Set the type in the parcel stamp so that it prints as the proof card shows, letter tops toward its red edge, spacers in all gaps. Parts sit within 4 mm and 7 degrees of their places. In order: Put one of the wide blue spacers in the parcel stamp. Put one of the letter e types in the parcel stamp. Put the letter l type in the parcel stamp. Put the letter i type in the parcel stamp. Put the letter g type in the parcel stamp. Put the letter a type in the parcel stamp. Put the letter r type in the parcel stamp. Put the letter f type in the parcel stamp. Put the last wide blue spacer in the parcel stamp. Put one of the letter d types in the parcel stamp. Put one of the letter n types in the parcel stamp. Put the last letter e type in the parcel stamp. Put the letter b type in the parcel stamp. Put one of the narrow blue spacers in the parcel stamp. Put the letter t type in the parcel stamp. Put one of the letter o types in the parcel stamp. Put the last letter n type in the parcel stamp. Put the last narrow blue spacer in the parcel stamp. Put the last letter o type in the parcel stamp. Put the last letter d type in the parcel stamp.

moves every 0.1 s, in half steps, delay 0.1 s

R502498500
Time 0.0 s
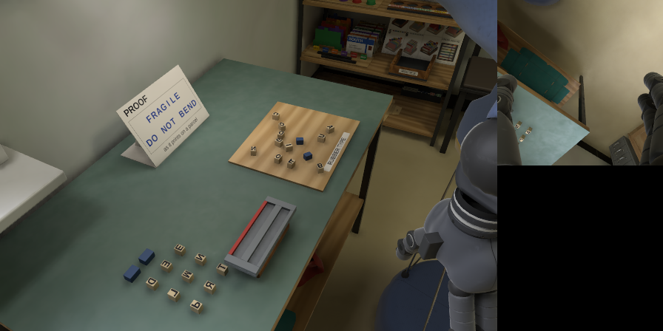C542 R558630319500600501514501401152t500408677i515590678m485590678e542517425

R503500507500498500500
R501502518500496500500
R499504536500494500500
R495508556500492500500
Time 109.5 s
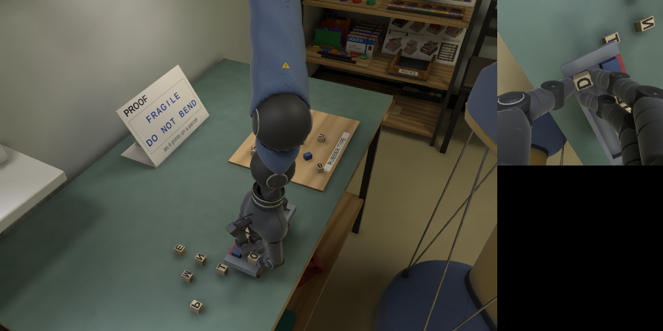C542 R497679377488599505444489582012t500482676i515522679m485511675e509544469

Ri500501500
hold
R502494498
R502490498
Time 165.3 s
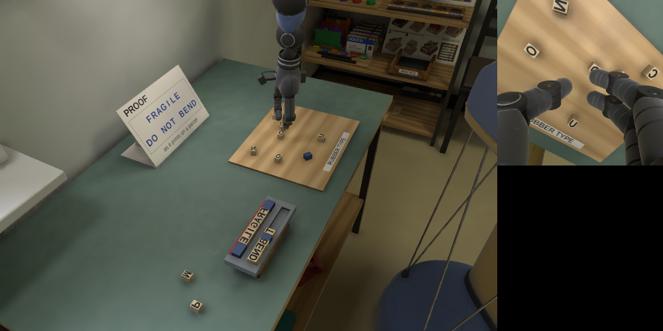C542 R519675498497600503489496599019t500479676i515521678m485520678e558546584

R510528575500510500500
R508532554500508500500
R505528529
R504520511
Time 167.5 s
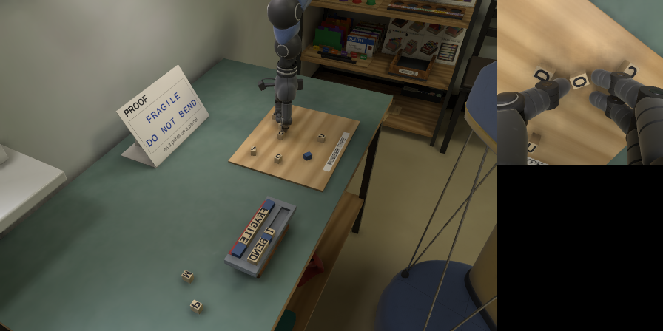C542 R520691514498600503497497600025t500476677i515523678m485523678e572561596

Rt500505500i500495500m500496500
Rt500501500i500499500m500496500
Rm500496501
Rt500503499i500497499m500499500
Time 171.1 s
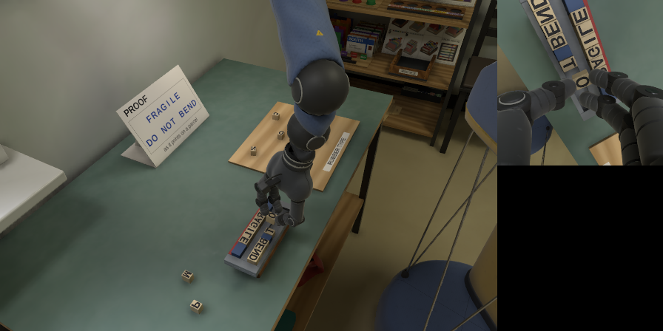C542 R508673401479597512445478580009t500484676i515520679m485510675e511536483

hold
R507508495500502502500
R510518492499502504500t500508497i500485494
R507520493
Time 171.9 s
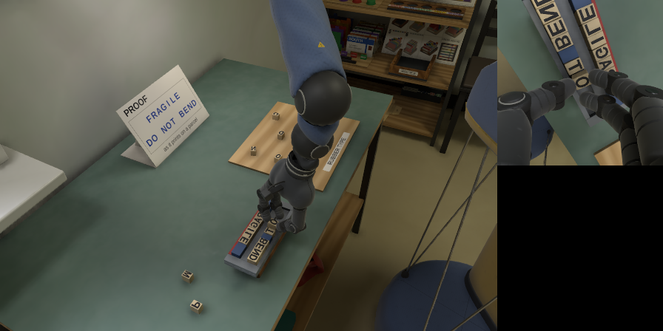C542 R509678399478597512446478581009t500483676i515520678m485510675e510539480

R505506497
R503502496497500495500
R498500498496500491500
R496500499494500489500
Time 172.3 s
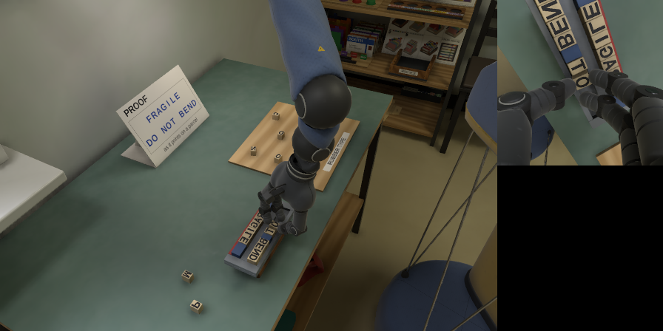C542 R510679399479597511445479581009t500484676i515520678m485510675e510541481

R494498497494500489500
R496498497495500493500
hold
hold
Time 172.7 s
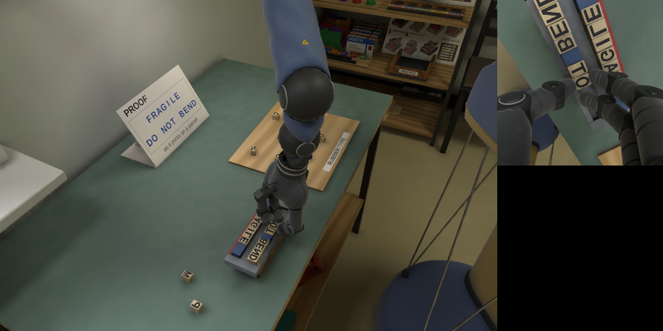C542 R509679399486599507444486582009t500484676i515520678m485510675e510543487

hold
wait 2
R502498500
hold
hold
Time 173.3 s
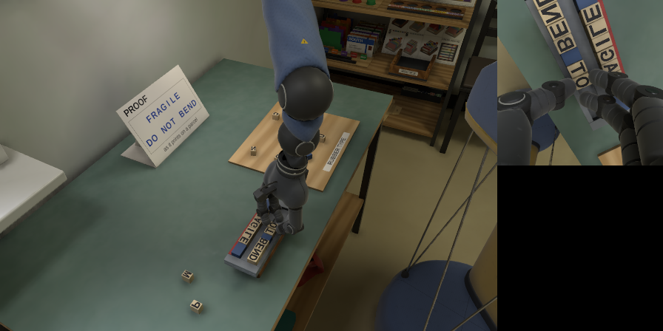C542 R509679399486599507444487582009t500483676i515520678m485510675e510543488

hold
Rt500504499i500492498
Rt500499500i500499500
Rt500498500i500501500m500502500
R502500498t500497499i500503499m500503500
Rt500498500m500503500
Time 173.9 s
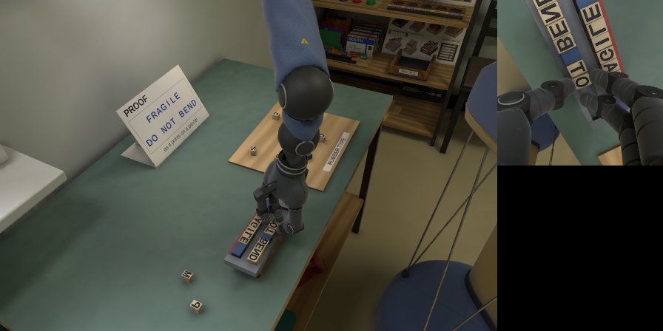C542 R509679399486599507444487582011t500482676i515521679m485510675e510543488

hold
R502494498
R502490498i500501501
R502480498t500498500m500501500
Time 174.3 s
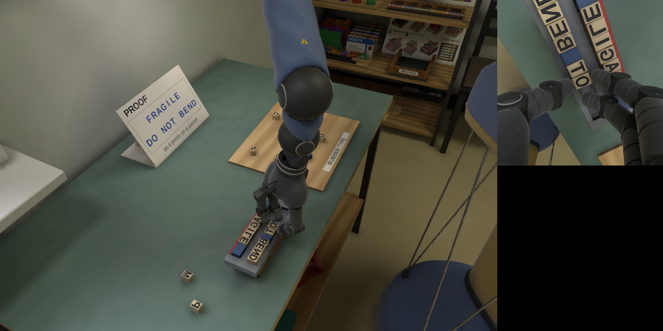C542 R509679399486599507444487582015t500480676i515523678m485513675e510543488

R502468498i500498500m500503501
R502464509500504498500m500505502
R499472526500512498500m500505502
R494482552498522498500m500504502e508494552
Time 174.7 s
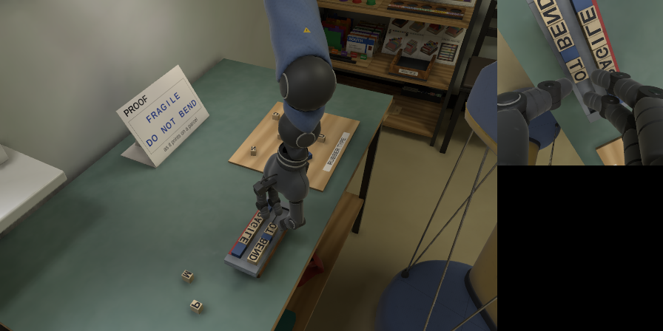C542 R509674400486599507445487582018t500479676i515522678m485516676e511539489

R490492575498530498500i500499500e511496580
R488496595499536496500m500502501
R488498608497542495500
R486498615497544495500
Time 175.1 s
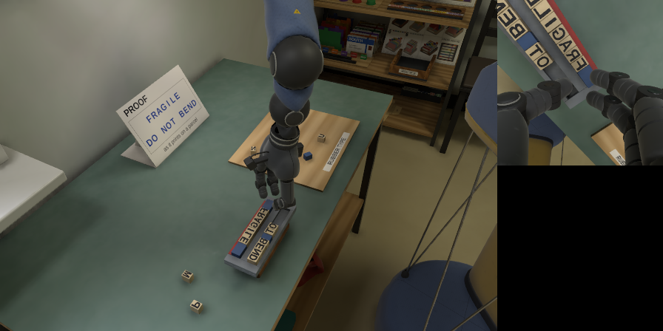C542 R507672415490599508463489592019t500479676i515521678m485519678e513538505

R485498619497546495500t500499501e534516619
R486500617498546498500e540510620
R486502617498546498500e545518617
R486504617496546497500e551522616
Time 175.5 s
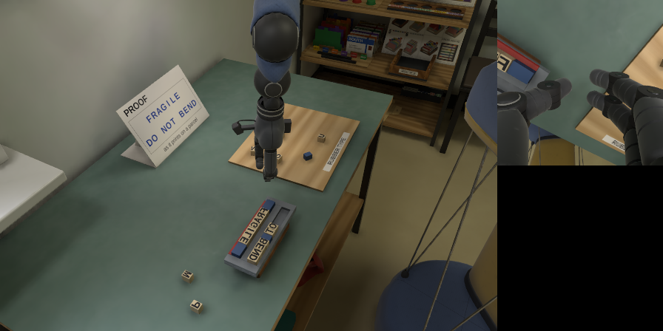C542 R503672444496600507499493600020t500478677i515521678m485520678e523542537

R483508619496546497500e557522615
R486514615496544499500e559526605
R488520608498540500500e556530592
R489526590498534500500e547530574
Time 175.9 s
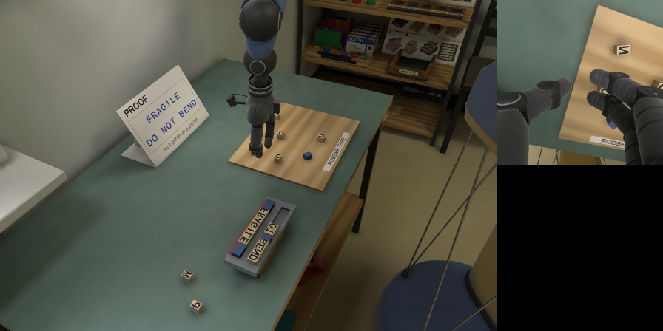C542 R500675466499600505528496596020t500478677i515521678m485520678e533545555

R491532568498526500500
R496532542500516500500
R498526520
R501514504
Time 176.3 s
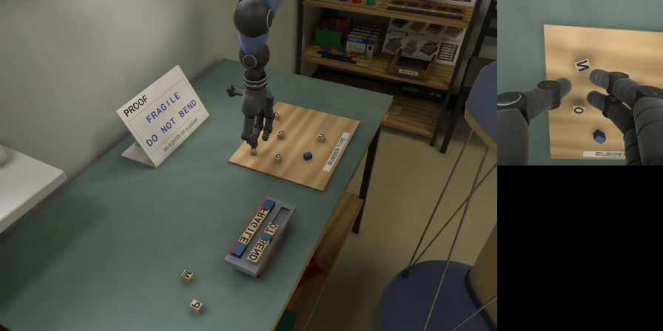C542 R498681481501600503547497588020t500478677i515521678m485520678e540551567

hold
R502498498
hold
hold
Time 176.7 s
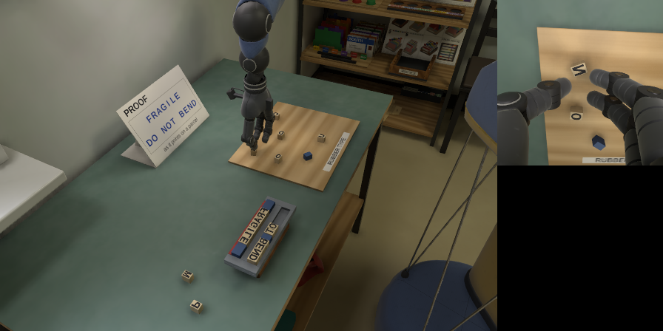C542 R498684482501600504547497588020t500478677i515521678m485520678e541552568

hold
hold
R503496496
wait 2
R500496498
hold
R500498498t500498500i500502500m500503500
R498510502
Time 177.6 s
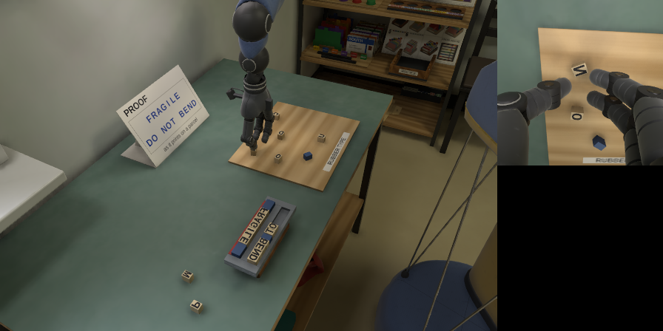C542 R498683482501600504547497588020t500478677i515521678m485520678e540552567

R493522505
R493526503
R498522500
R502516498500500502500
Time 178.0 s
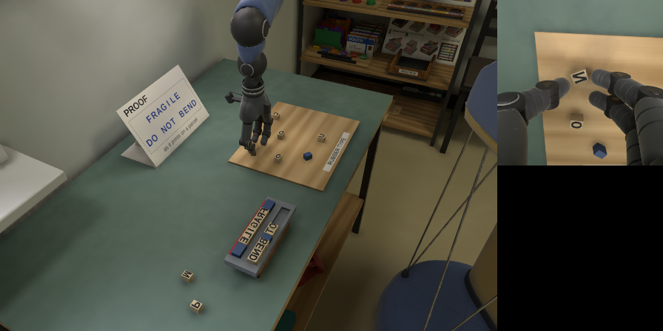C542 R496688483501600504547496588025t500476677i515523678m485523678e539555567

R504510499
hold
hold
hold
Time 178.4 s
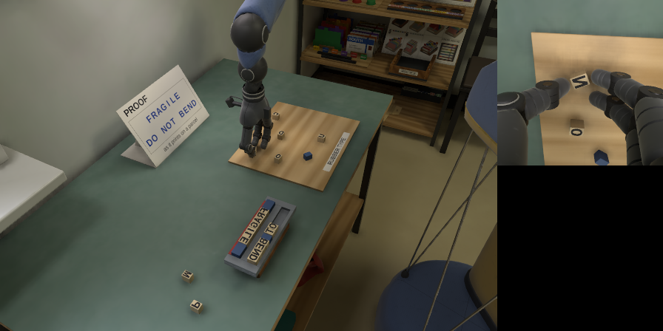C542 R496691483500600503547497588025t500476677i515523678m485523678e539556567

Rt500506500i500494500m500495500
hold
Rt500506500i500494500m500495500
Rt500502499i500498499m500499500
Rt500505498i500495498m500498499
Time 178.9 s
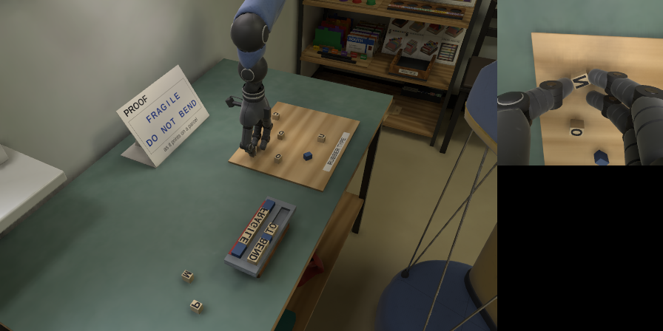C542 R496691483500600503547497588016t500480677i515519679m485518678e539556567

Rt500510496i500492497m500495498
Rt500512495i500490496m500493497
Ri500489496
R500494498i500487496m500496499
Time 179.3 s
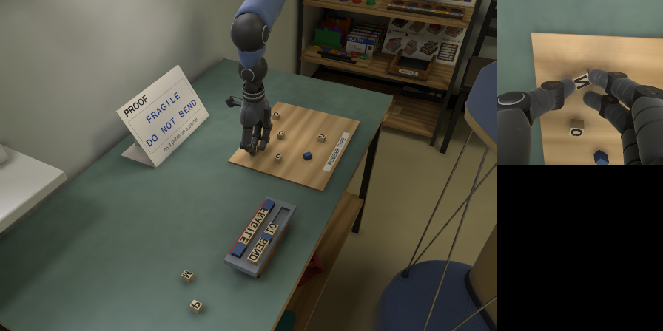C542 R496691483500600503547497588011t500483676i515520679m485514676e539556567

R500488498t500509497
R502476498i500486495
R504464499e507482505
R503456494502496500500e504476501
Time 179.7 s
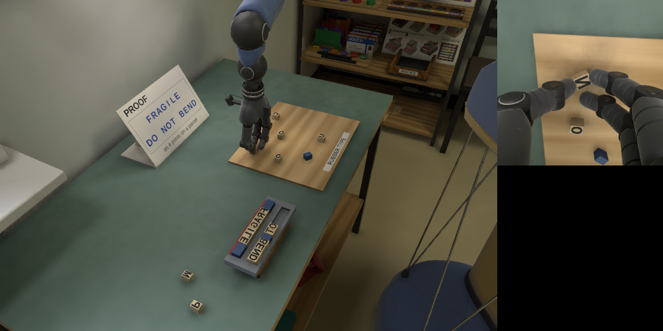C542 R496688483500600503547497588009t500484676i515520679m485510675e540554567

R502452488502488500500e498474489
R508450469504480499500
R511448443506470499500
R516454417508462500500
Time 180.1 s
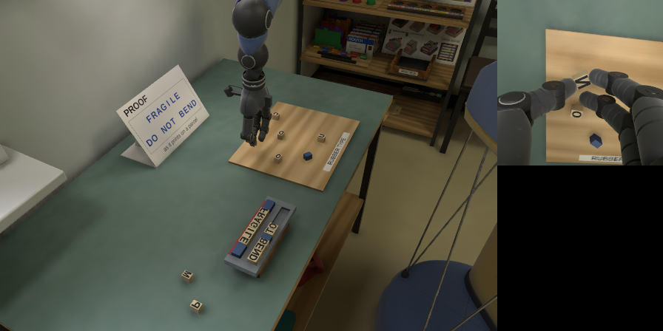C542 R497678479499600505537495593009t500484676i515520679m485510675e537547562

R520462396510456502500
R524472384510454502500e439466391
R525482381509454504500e441472383
R525490383507454503500e447480382
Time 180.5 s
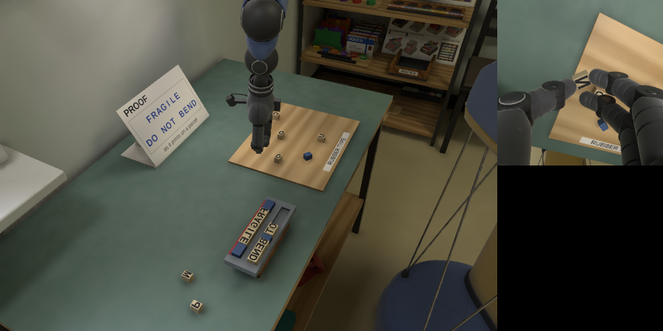C542 R500671460496599510510490599009t500484676i515520679m485510675e528541546

R525496383507452503500
R525496383507452505500
R525498381505454505500
R525498383505456505500e472492383
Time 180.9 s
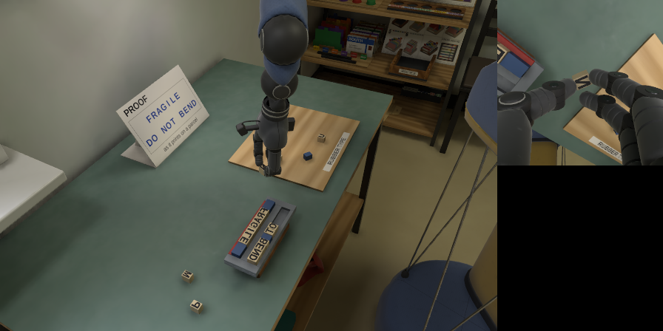C542 R505670435489598514476484596009t500484676i515520679m485510675e517537519

R523496388505458507500e479490386
R521498402503466507500e489478396
R519504422501474504500e499466408
R512506447500484502500e502478435
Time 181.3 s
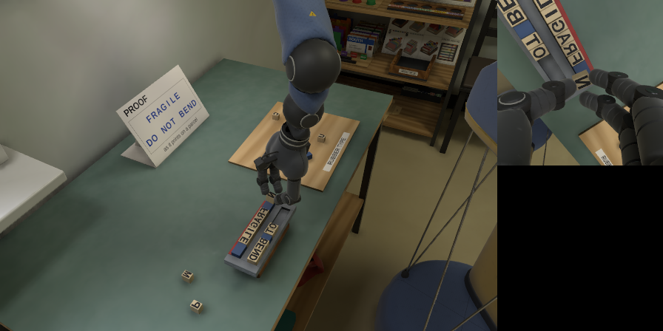C542 R509671412481597513450479584009t500484676i515520679m485510675e512534493

R508510469
R503508486
R501504496
hold
